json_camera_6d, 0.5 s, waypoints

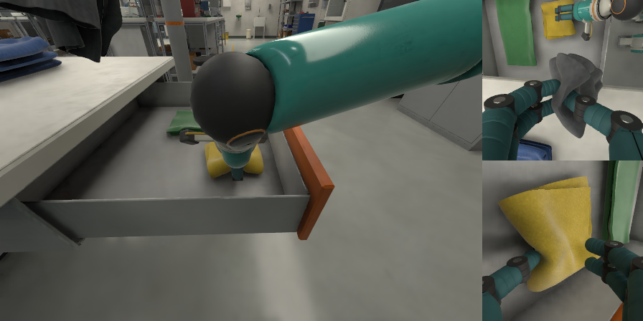R -10 -20 378, -2 13 99, -4 -99 13, 48, tips 0 -33 146, 12 32 147, -12 32 146. L -141 -278 85, 1 64 77, -1 77 -64, 0, tips 0 8 142, 12 -10 145, -12 -10 145. Base. Head 0 40. Camera 917, 0 -77 -64
{"right": {"position": [-0.010, -0.020, 0.378], "rotation": [-0.999, 0.042, -0.023, -0.044, -0.991, 0.126], "gripper": 0.048, "thumb": [0.000, -0.033, 0.146], "index": [0.012, 0.032, 0.147], "middle": [-0.012, 0.032, 0.146]}, "left": {"position": [-0.141, -0.278, 0.085], "rotation": [1.000, 0.000, -0.016, -0.010, 0.767, -0.642], "gripper": 0.000, "thumb": [0.000, 0.008, 0.142], "index": [0.012, -0.010, 0.145], "middle": [-0.012, -0.010, 0.145]}, "base": [0.000, 0.000, 0.000], "head": [0.001, 0.699]}

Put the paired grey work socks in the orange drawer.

{"right": {"position": [-0.010, -0.011, 0.361], "rotation": [-0.999, 0.042, -0.025, -0.045, -0.987, 0.156], "gripper": 0.050, "thumb": [0.000, -0.034, 0.146], "index": [0.012, 0.033, 0.147], "middle": [-0.012, 0.033, 0.147]}, "left": {"position": [-0.142, -0.278, 0.085], "rotation": [1.000, 0.001, -0.016, -0.012, 0.767, -0.642], "gripper": 0.000, "thumb": [0.000, -0.014, 0.128], "index": [0.012, 0.010, 0.135], "middle": [-0.012, 0.009, 0.135]}, "base": [0.000, 0.000, 0.000], "head": [0.001, 0.698]}
